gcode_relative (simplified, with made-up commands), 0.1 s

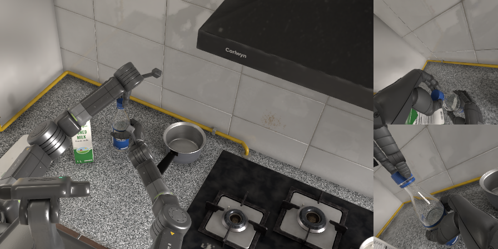R 656 244 95, 13 90 -41, 99 -14 0, 54, tips 15 12 125, 21 79 125, 4 83 125, -12 84 121, -28 103 103. L 659 231 238, 0 1 -100, -62 -78 -1, 22, tips 15 -28 124, 23 -62 125, 6 -67 125, -10 -43 55, -22 -42 50. Camera -335 -406 1330, 66 26 -71, 44 -89 8

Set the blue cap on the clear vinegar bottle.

T1 G91 G1 X0.0 Y0.0 Z0.0 A0.0 B0.0 C0.0 S39.0
T2 G91 G1 X-0.4 Y-0.4 Z0.1 A-0.3 B0.0 C-9.1 S6.4
